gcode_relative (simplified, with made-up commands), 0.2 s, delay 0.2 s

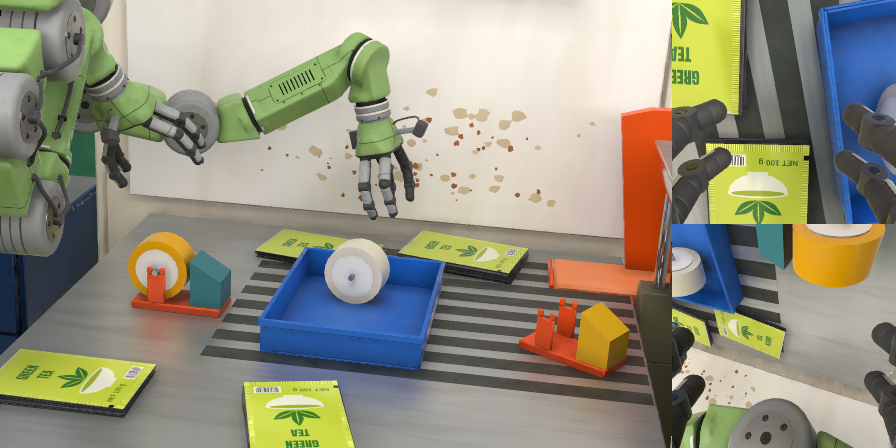R 221 57 239, 44 35 -82, -89 25 -37, 116, tips 19 -67 147, 18 66 147, -18 66 147, -18 -66 147. L 608 197 133, 24 -9 -97, -43 -90 -2, 75, tips 18 46 146, 18 -45 146, -18 -45 146, -18 45 146. Camera 350 -1641 721, 8 94 -32, 100 -7 4

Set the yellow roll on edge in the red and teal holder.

T1 G91 G1 X0.0 Y0.0 Z0.0 A0.0 B0.0 C0.0 S116.5
T2 G91 G1 X0.0 Y0.0 Z0.0 A0.0 B0.0 C0.0 S75.6
